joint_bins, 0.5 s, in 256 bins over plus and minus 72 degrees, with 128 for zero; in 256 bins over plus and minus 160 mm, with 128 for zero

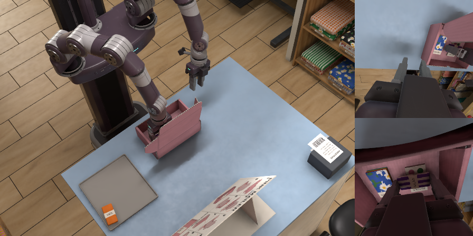R joints -21 54 14 90 -1 21 24, 454 -43 27, 0 -1 -100, -5 -100 1, 81. L joints 8 26 21 113 38 21 -43, 417 188 137, 9 -21 -97, 0 -98 21, 34. Torso joints 769. Base. Camera 1298 -513 1584, -46 31 -83, 63 77 -7

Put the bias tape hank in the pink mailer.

128 124 127 130 128 131 127 249 128 128 128 128 128 128 128 92 128 128 128 128
